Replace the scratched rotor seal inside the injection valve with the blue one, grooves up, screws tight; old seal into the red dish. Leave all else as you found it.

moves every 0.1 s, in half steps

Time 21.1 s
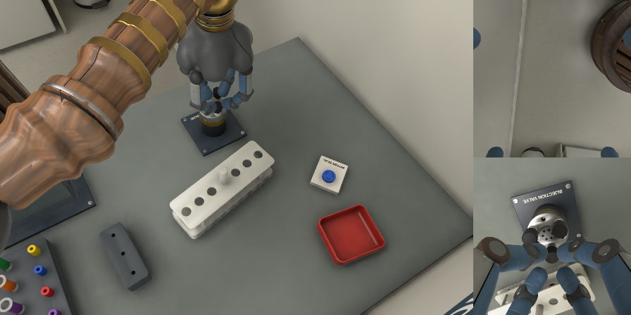C560 R493639365500600501582501443022t500479679i521500679m500521678r479500678e438572275 L459645491500600500494500400195t500610679i610500679m500390679r390500679e399617565

R498500498500594500500
R498496498500594500500e500494500
R498498498500594500500
R498500498500592498500
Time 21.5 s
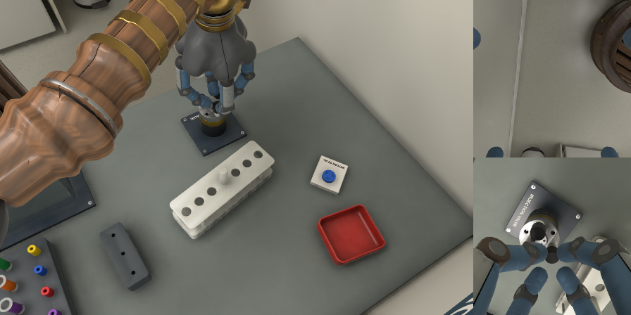C560 R493639365500600500523500403022t500479679i521500679m500521678r479500678e438571275 L459645491500600500494500400195t500610679i610500679m500390679r390500679e399617565

R498502498500592498500e503498504
R498508498500568500500
R498516498500530500500
R498516498
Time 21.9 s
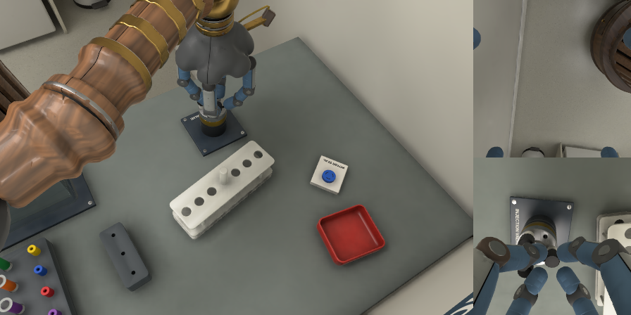C560 R493642364500600500484500401021t500480678i521500679m500521678r479500678e438571275 L459645491500600500494500400195t500610679i610500679m500390679r390500679e399617565

R498508498502500500500
Rt500498501
hold
Ri499500500r499500501
Rt500503501i495500499m500496500r504500500
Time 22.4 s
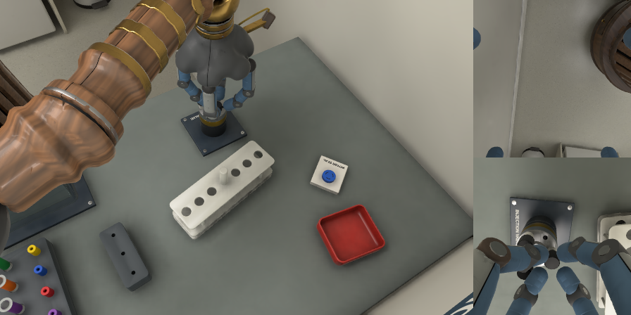C560 R493642364500600501483501401020t500481678i521500679m500521678r479500678e438572275 L459645491500600500494500400195t500610679i610500679m500390679r390500679e399617565

Ri495500500r504500501
Rr504500501
Rt500502499i496500498m500497498r503500498
R498498498t500506496i490500494m500490495r510500494
Rt500508494i486500491m500487492r513500491
Rt500508495r512500493
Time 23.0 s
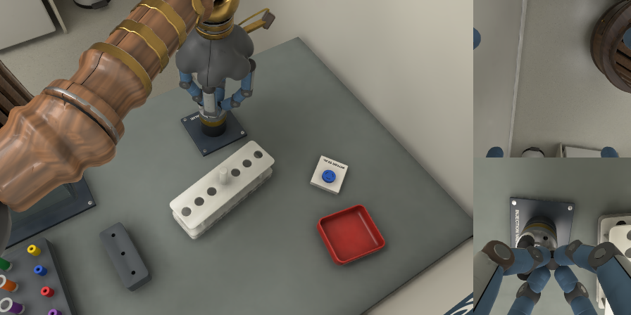C560 R493643364500600500484501401012t500484677i516500678m500517678r484500678e438572275 L459645491500600500494500400195t500610679i610500679m500390679r390500679e399617565

Rt500506497i490500494m500490495r509500495
R498496498500474500500
R498496498500436500500e503496504
R498500498500414500500t500503498i494500497m500495497r505500497
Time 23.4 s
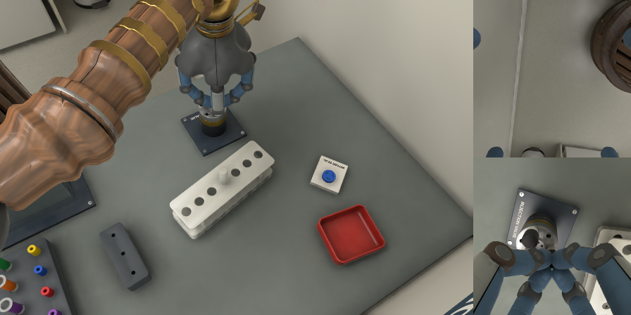C560 R493642364500600500515500401005t500487676i512500675m500513676r487499676e438572275 L459645491500600500494500400195t500610679i610500679m500390679r390500679e399617565

R498504498500406500500m500498499
R498504500500404500500t500501500m500497499r503501499e502508502
R498504498500406500500t500502499i496500498m500496498r504501498
R498504498500406500500t500503498i495500497m501495497r505501497e503504504
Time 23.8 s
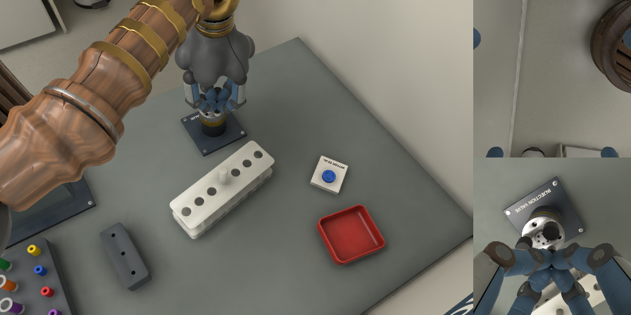C560 R493642364500600500576500435005t500487676i512500676m499513676r487499676e438573275 L459645491500600500494500400195t500610679i610500679m500390679r390500679e399617565

R498504498500406500500t500504498i493500497m501494497r506501497
R498504498500404500500t500504498i492500496m501493496r508501496e503502504
R498504498500404500500t500505497i491500495m501492495r509501495
R498504498500406500500t500505497i490500494m501491494r510501494
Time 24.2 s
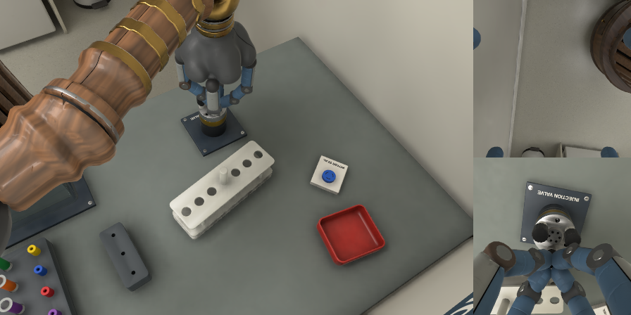C560 R493642365500600501600500502004t500488676i512500676m499512675r487499676e438573275 L459645491500600500494500400195t500610679i610500679m500390679r390500679e399617565

R498504498500406500500t500506497i489500494m501490494r511501494e505502507
R498504498500406500500i488500493r512501493
R498504498500406500500
R498506498498406500500e505506505
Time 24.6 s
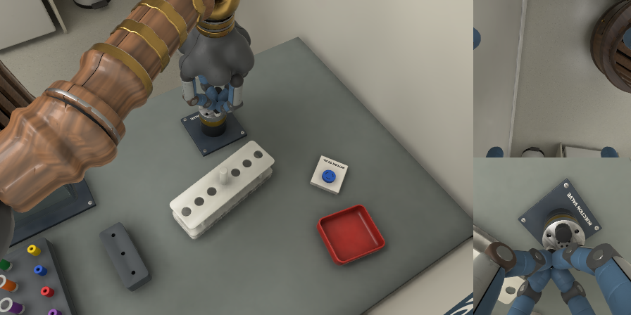C560 R493642365499600500574500567003t500489676i512500676m499512675r487499676e438574275 L459645491500600500494500400195t500610679i610500679m500390679r390500679e399617565

R498506498498406500500
R500506498500404500500e503502504
R500506498500404500500
R500506498500406500500e503504504
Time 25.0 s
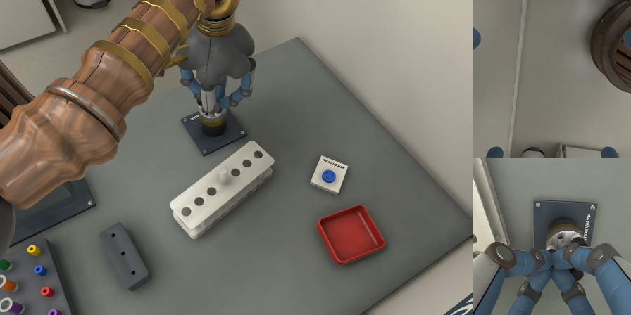C560 R493642365499600500512501599003t500489676i512500676m500512675r487499676e439573276 L459645491500600500494500400195t500610679i610500679m500390679r390500679e399617565

R500506498500406500500
R500506498500406498500e500504500
R500506498502406498500
R500506498500406500500e502506502
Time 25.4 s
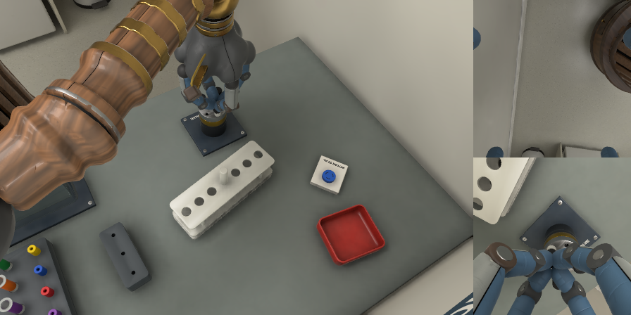C560 R493641364500600500444500583003t500489676i512500676m500512675r487499676e438574276 L459645491500600500494500400195t500610679i610500679m500390679r390500679e399617565

R500506498500406500500
R500506498500404500500e502504502
R500506500502404500500
R500506500502406498500e500506498
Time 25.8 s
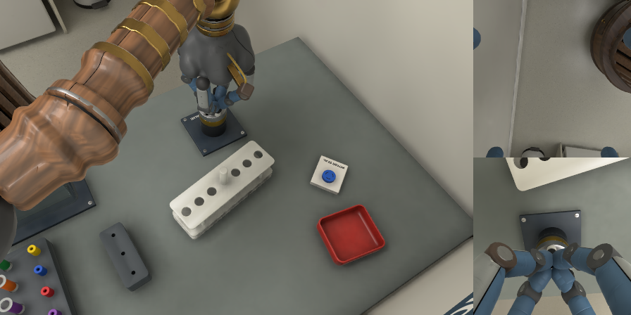C560 R493641364500600500403500525003t500489676i512500676m500512676r487499676e439574276 L459645491500600500494500400195t500610679i610500679m500390679r390500679e399617565

R500506500502406498500t500505497
R500506500500406500500e502502502
R500506500500406500500
R498506500500406500500e500506498
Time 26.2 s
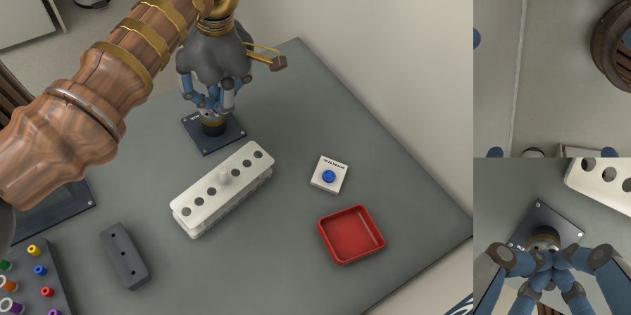C560 R493641364500600499410500456003t500489676i512501676m499512676r487499676e438574276 L459645491500600500494500400195t500610679i610500679m500390679r390500679e399617565

R498506500502404500500
R498506500502414500500e502504500
R498506500502450500500
R498506500500482500500
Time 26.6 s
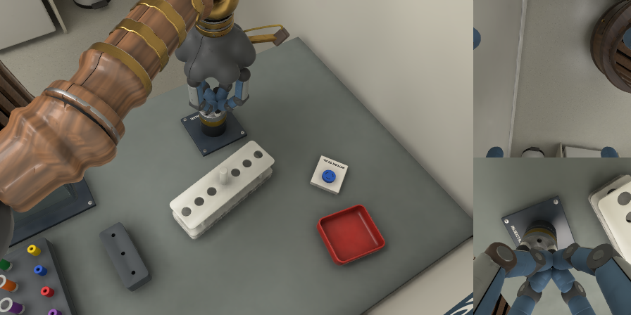C560 R493641364500600500442500418003t500489676i512501676m499512676r487499676e438573275 L459645491500600500494500400195t500610679i610500679m500390679r390500679e399617565

hold
hold
R498498500i489499494r511501494
R498488500502508500500t500501499i494499497m501495497r506501497
R498486500502540500500t500494502i503499501m501503501r497501501
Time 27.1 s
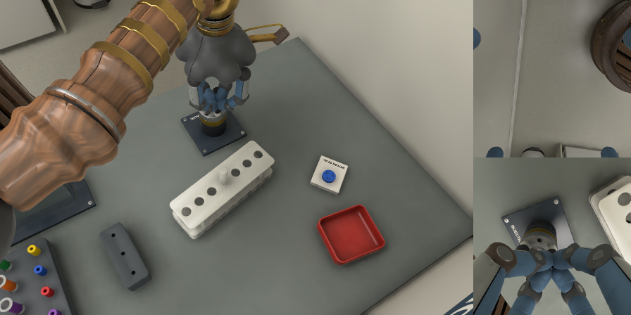C560 R493641364500600500441500419003t500489676i512501676m500512676r487500676e438573275 L459645491500600500494500400195t500610679i610500679m500390679r390500679e399617565

R498486500500576498500t500490503i509499503m500509503r492500503e503490504
R496492499500592500500t500491503i510500503r491500503e503490504
R494496499500594500500e503496504
R493498497500594500500m500503501
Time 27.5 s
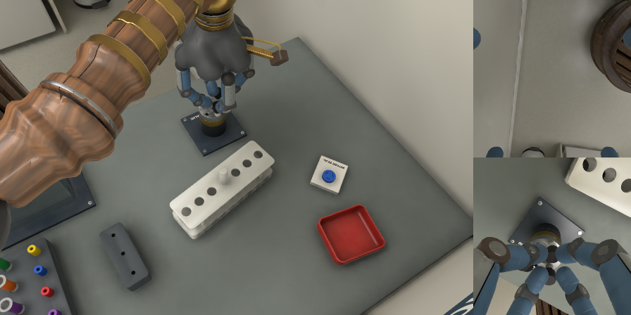C560 R493639365500600500405500470021t500479679i520500679m500520678r480500679e438572275 L459645491500600500494500400195t500610679i610500679m500390679r390500679e399617565

R493500497500594500500e500498500
R495498497500594500500
R495498497500594500500
R496500499500594500500e503496504
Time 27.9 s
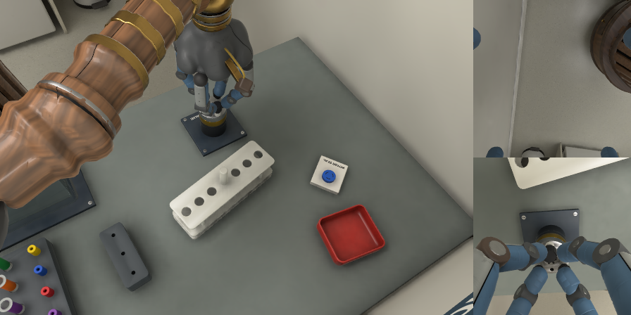C560 R492639364500600500409500540023t500478679i521500679m500521679r479500679e438571275 L459645491500600500494500400195t500610679i610500679m500390679r390500679e399617565

R498500498500594500500
R498498498500592500500
R498498498500592500500e503496504
R498500498500594500500
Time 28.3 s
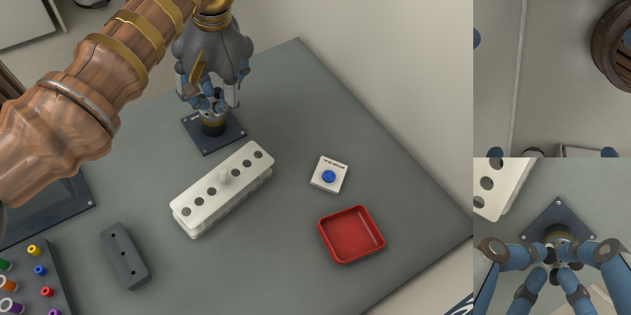C560 R492639364500600500457500590023t500478679i521500679m500521679r479500679e438570275 L459645491500600500494500400195t500610679i610500679m500390679r390500679e399617565

R498498498500594500500
R498498498500594500500e503496504
R498500498500594500500
R498500498500594500500e503494504
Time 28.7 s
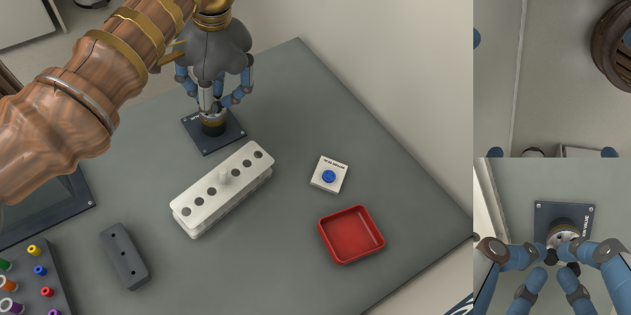C560 R492639364499600500528501596023t500478679i521500679m500521679r479500679e438569275 L459645491500600500494500400195t500610679i610500679m500390679r390500679e399617565

R498498500500594500500
R499498504500592500500
R498500511502592500500e508496511
R499498514502592500500e508490511
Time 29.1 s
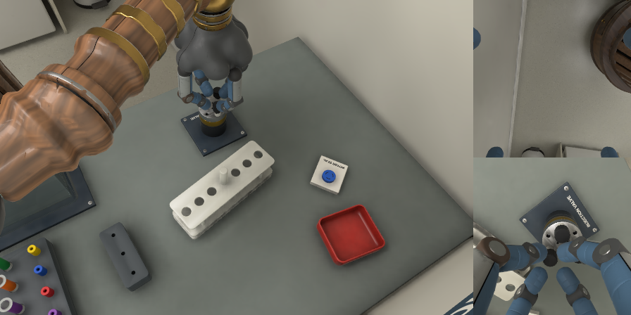C560 R492639366499600500584501555023t500478679i521500679m500521679r479500679e438568276 L459645491500600500494500400195t500610679i610500679m500390679r390500679e399617565

R497498519500592500500e510494512
R496500521500590500500e513498516
R498498521500590500500e513500516
R498498521500590500500e513496518
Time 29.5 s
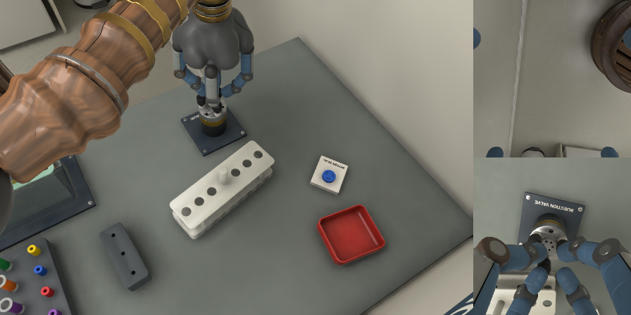C560 R492639370499600500599501488023t500478679i521500679m500521679r479500679e441566279 L459645491500600500494500400195t500610679i610500679m500390679r390500679e399617565

R499498518500590500500e511494514
R500498512500592498500e508496511
R501498508500594498500e505496507
R501500504502594500500e503492506
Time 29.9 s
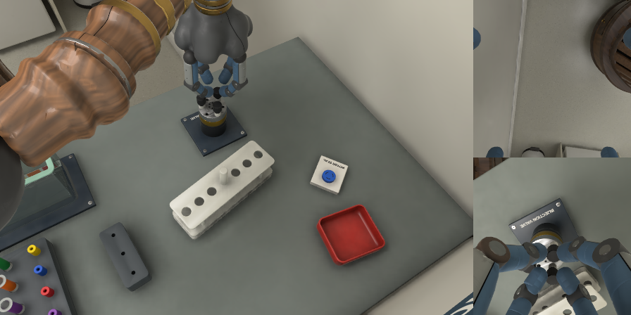C560 R492639374500600500568500426023t500478679i521500679m500521679r479500679e443564282 L459645491500600500494500400195t500610679i610500679m500390679r390500679e399617565

R502500500502594500500
R502500498500594500500
R500500498500592500500e503492506
R498506498500578498500
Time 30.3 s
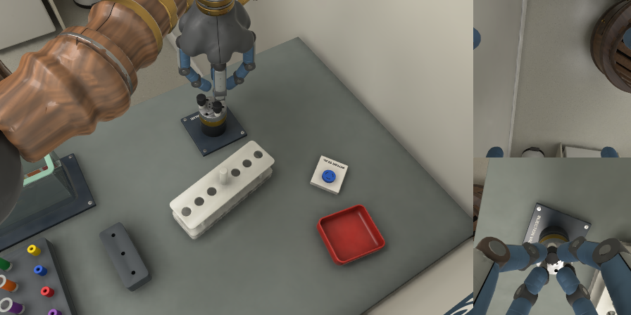C560 R493639374500600500503500400023t500478679i521500679m500521679r479500679e443563282 L459645491500600500494500400195t500610679i610500679m500390679r390500679e399617565

R496514499500542498500
R496518499500512500500
hold
hold
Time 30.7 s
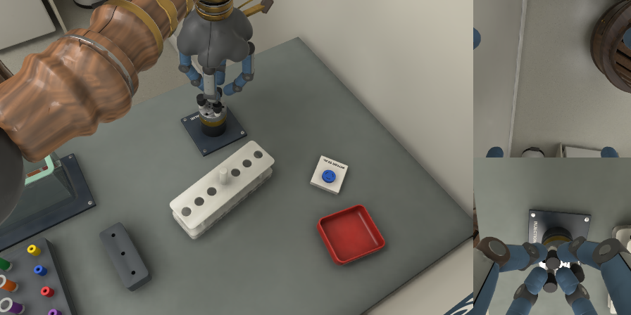C560 R493642374500600500484500401022t500478679i521500679m499520678r479500679e443564282 L459645491500600500494500400195t500610679i610500679m500390679r390500679e399617565

Rm501502501
hold
Rt500505500i495500500m501497501r504500500
Rr505500500
Rt500505500i495500500m501496501r505500500
Rt500502499i496500498m501497498r504500498
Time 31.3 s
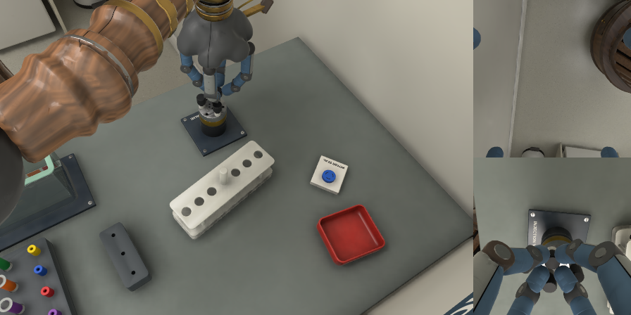C560 R493642374500600500484500401015t500483679i518500680m499518680r482500679e443564282 L459645491500600500494500400195t500610679i610500679m500390679r390500679e399617565

Rt500506496i491500494m501491494r509500494
Rt500508494i487500492m501487492r512500492
R498500498502484500500t500508495
R498498498502448500500t500504497i494500496m500493496r505500497
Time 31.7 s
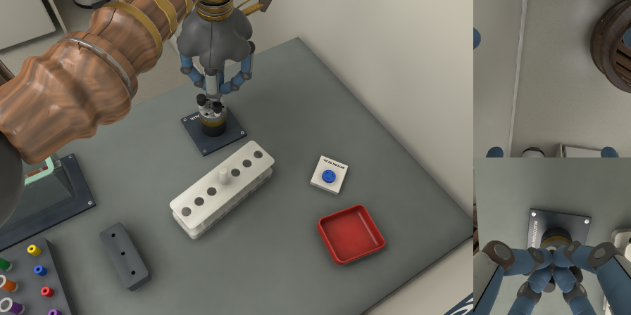C560 R493642374500600500494500400006t500488676i512500676m500513676r487500675e443564282 L459645491500600500494500400195t500610679i610500679m500390679r390500679e399617565

R498500498500418500500t500501500i497500499m500496498r501500500e502508502
R498504498500406500500i499500499r501500500
R498504498500404500500t500501500i497500499m501497499r503501499e502512502
R498504498500406500500t500502499i496500498m501496498r505501498
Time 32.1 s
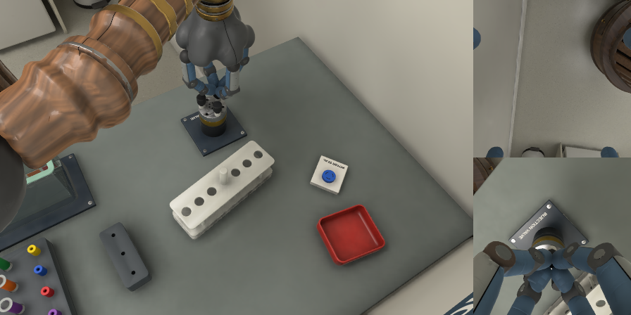C560 R493642374500600500560500420005t500487676i512500676m499512676r487499676e443565282 L459645491500600499494499400195t500610679i610500679m500390679r390500679e399617565

R498504498500406500500t500503498i494500497m501495497r506501497e502512502
R498504498500404500500i493500496m501493496r507501496
R498504500500404500500t500504498i492500496m501492496r508501496e505508507
R498504500500406500500t500505498i491500495m501491495r509501495
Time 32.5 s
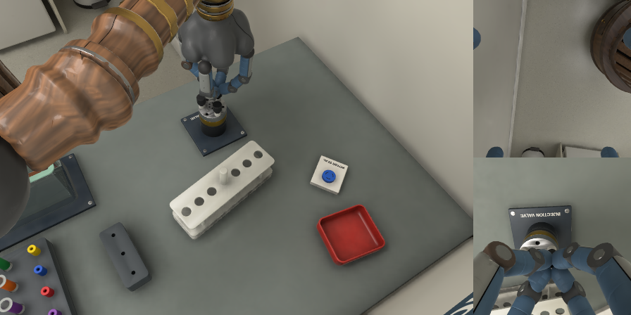C560 R493642374500600500598500479004t500488676i512500676m499512676r487499676e443567282 L459645491500600500494500400195t500610679i610500679m500390679r390500679e399617565

R498504498500406500500t500505497i490500494m501490494r510501494e503506504
R498504498500404500500t500506496i489500493m501489493r511501493
R498504498500404500500
R498504498500404500500e505506507
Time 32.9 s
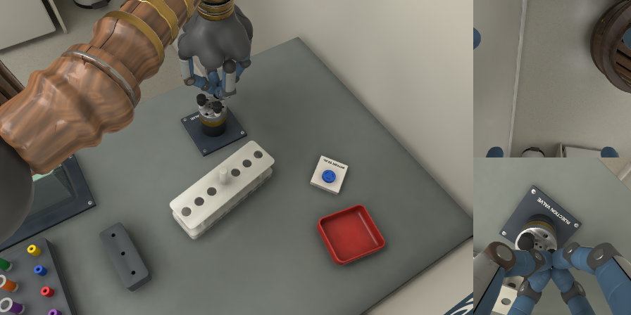C560 R493642374500600501588500548003t500489675i512500676m499512675r487499675e443569282 L459645491500600500494500400195t500610679i610500679m500390679r390500679e399617565

R498504498498406500500t500505497
R498504498498406500500
R498504498500404500500e503508504
R498504498500404500500
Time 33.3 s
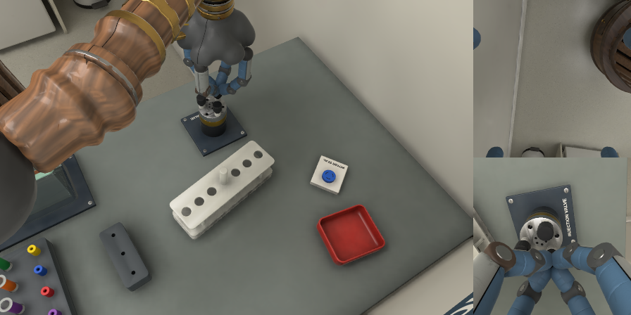C560 R493642374500600500534500594003t500489675i512500676m499512675r487499675e443569282 L459645491500600499494499400195t500610679i610500679m500390679r390500679e399617565

R498506498500406500500e502510502
R498506498500406500500
R498506498500404500500r511501494e503504504
R500506498500404500500
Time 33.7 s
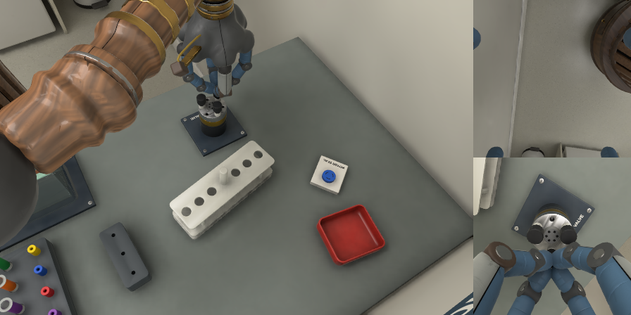C560 R493642374500600500464500593003t500489675i512500676m500512675r488499675e443570282 L459645491500600500494500400195t500610679i610500679m500390679r390500679e399617565

R500506498500406500500
R500506498500406500500e503508504
R500506498500404500500
R500506498502404500500e500504500
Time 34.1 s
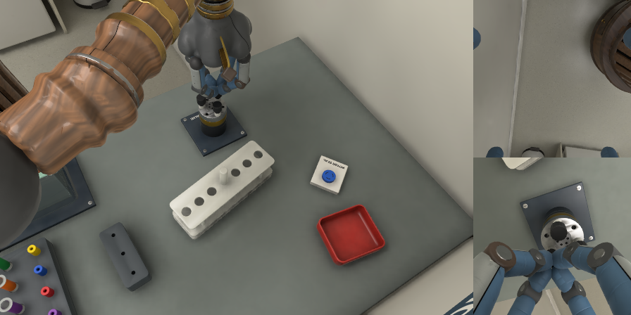C560 R493642374500600499411500546003t500489675i512500676m500512675r488499675e444571282 L459645491500600500494500400195t500610679i610500679m500390679r390500679e399617565

R500506498502406500500
R500506498500406498500
R500506498500406498500e503508504
R500506498500404500500
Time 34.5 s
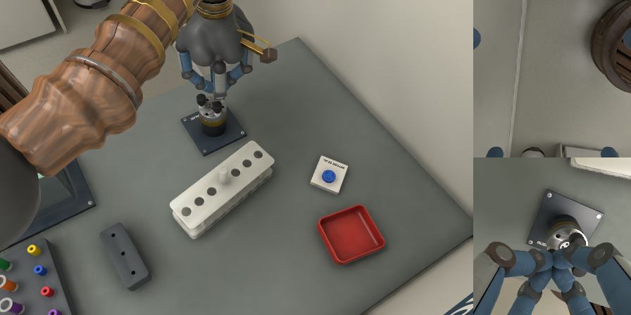C560 R493642374500600499403500477003t500489675i512500676m500512676r488499675e443571282 L459644491500600500494500400195t500610679i610500679m500390679r390500679e399617565

R500506498500404500500e500504500
R500506498502406500500
R500506500502408500500e500506500
R500506500500438500500
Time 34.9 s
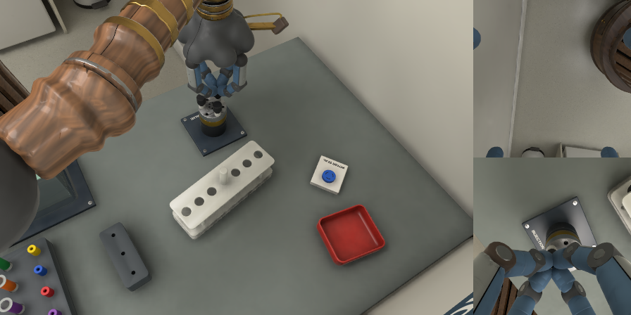C560 R493641374500600500439500421003t500489675i512500675m500512676r488499675e443571282 L459644491500600500494500400195t500610679i610500679m500390679r390500679e399617565

R498506500500474500500
hold
hold
R498496500
R498488500500508500500t500502499i492500496m500493496r508501496
